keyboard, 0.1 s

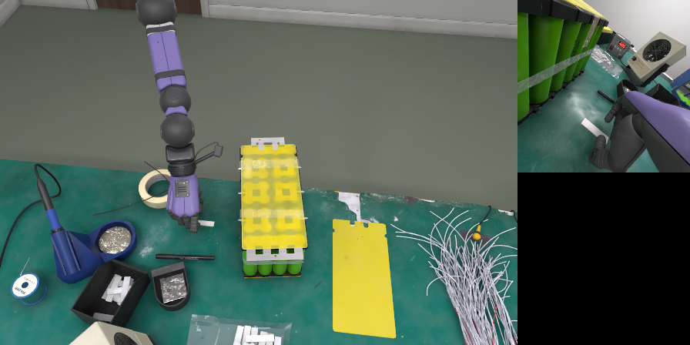R -144 868 518, 11 99 0, -1 0 -100, 10, tips 18 27 104, 18 68 105, 6 37 87, -9 32 78, -18 32 70. Base. Camera 883, 1 79 61, 100 -1 0

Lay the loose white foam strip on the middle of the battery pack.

> f1 s1
